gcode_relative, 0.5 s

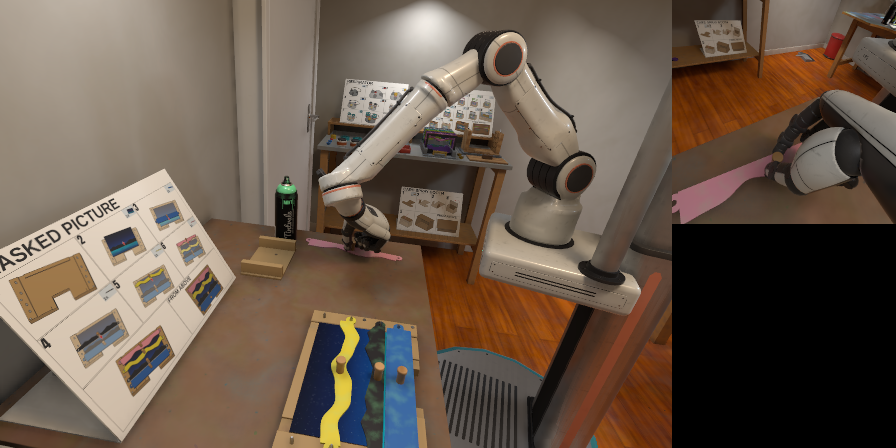R 524 172 22, 31 -22 -93, -60 -80 -1, 0, tips 29 52 178, 31 82 175, 8 51 102, -13 47 96, -28 48 88. Base. Camera 219 1039 519, 35 -83 -43, -90 -42 7

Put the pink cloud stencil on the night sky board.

G91 G1 X-3.9 Y14.4 Z43.0 A0.1 B0.0 C3.2 S0.0
